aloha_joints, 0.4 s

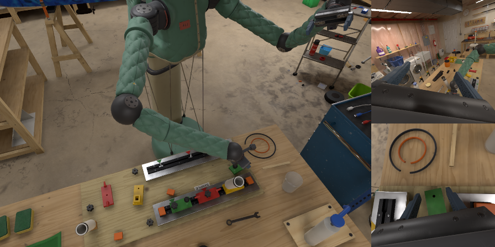R joints 82 47 -114 93 -72 36 -49, 800 -213 49, 9 51 -86, 98 -18 0, 62. L joints 58 29 -23 106 -83 59 -45, 813 68 681, 26 -96 -7, -88 -21 -42, 110. Torso joints 888. Base. Camera 1075 -865 1124, -48 43 -76, 67 74 -1
[1.004, 0.499, -0.409, 1.845, -1.456, 1.038, -0.791, 1.00, 1.424, 0.827, -1.985, 1.616, -1.252, 0.626, -0.861, 0.56, 0.888, 0.000, 0.000, 0.000]

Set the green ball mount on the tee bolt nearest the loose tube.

[1.004, 0.499, -0.409, 1.846, -1.456, 1.038, -0.791, 1.00, 1.391, 0.816, -1.978, 1.591, -1.249, 0.611, -0.883, 0.56, 0.888, 0.000, 0.000, 0.000]
